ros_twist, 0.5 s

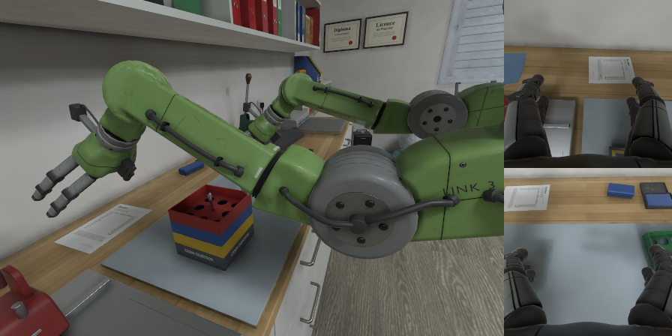R 661 -4 152, 65 24 -72, 35 -94 0, 126, tips 18 -91 135, 18 91 135, -18 91 135, -18 -91 135. L 654 408 210, 72 26 -64, 34 -94 0, 126, tips 18 74 147, 18 -74 147, -18 -74 147, -18 74 147. Base. Camera 123 484 389, 66 -65 -37, -72 -69 -7

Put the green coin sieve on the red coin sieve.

right_twist: {linear: {x: 0.114, y: -0.201, z: -0.049}, angular: {x: 0.02, y: -0.05, z: 0.05}}
right_gripper: {position: 0.126}
right_thumb: {thumb_x: 0.000, thumb_y: 0.000, thumb_z: 0.000}
right_index: {index_x: 0.000, index_y: 0.000, index_z: 0.000}
right_middle: {middle_x: 0.000, middle_y: 0.000, middle_z: 0.000}
right_ring: {ring_x: 0.000, ring_y: 0.000, ring_z: 0.000}
left_twist: {linear: {x: 0.000, y: -0.001, z: 0.000}, angular: {x: 0.00, y: 0.00, z: 0.00}}
left_gripper: {position: 0.126}
left_thumb: {thumb_x: 0.000, thumb_y: 0.000, thumb_z: 0.000}
left_index: {index_x: 0.000, index_y: 0.000, index_z: 0.000}
left_middle: {middle_x: 0.000, middle_y: 0.000, middle_z: 0.000}
left_ring: {ring_x: 0.000, ring_y: 0.000, ring_z: 0.000}
cmd_vel: {linear: {x: 0.000, y: 0.000}, angular: {z: 0.000}}
